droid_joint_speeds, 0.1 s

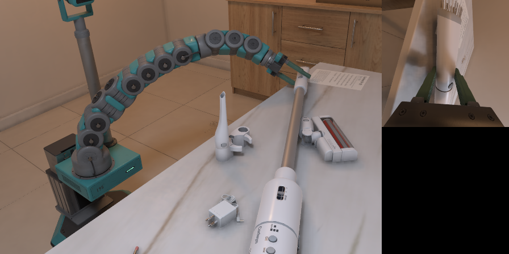R joints -59 17 4 8 135 -17 -47, 687 595 39, 82 27 -50, 45 22 86, 41. Torso joints 209. Camera 1279 -619 627, -61 61 -50, 74 67 -9

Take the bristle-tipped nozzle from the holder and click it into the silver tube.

[-0.02, 0.02, -0.01, -0.03, 0.03, -0.02, -0.03, 0.61, 0.000]
